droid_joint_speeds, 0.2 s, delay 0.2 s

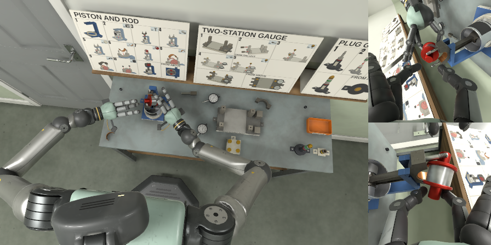R joints 42 37 -96 96 39 -1 52, 579 24 184, 70 71 3, 2 -6 100, 8, tips 0 -13 145, 23 103 129, 0 12 147, -23 103 129. L joints 7 58 -29 114 -24 13 17, 523 123 230, 46 -85 -24, 33 42 -85, 32, tips 0 26 145, 23 -101 130, 0 -24 147, -23 -101 130. Torso joints 850. Base. Camera 165 -145 1307, 27 3 -96, 12 -99 0

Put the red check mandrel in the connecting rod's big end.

[0.00, 0.00, 0.00, 0.00, 0.00, 0.00, 0.00, 0.94, 0.000, 0.000, 0.000, 0.000, 0.000, 0.000, 0.000, 0.000, 0.000, 0.000, 0.000, 0.000, 0.03, -0.06, -0.03, 0.07, 0.01, -0.22, 0.02, 0.75, 0.000, 0.000, 0.000, 0.000, 0.000, 0.000, 0.000, 0.000, 0.000, 0.000, 0.000, 0.000, 0.000, 0.000, 0.000, 0.00]
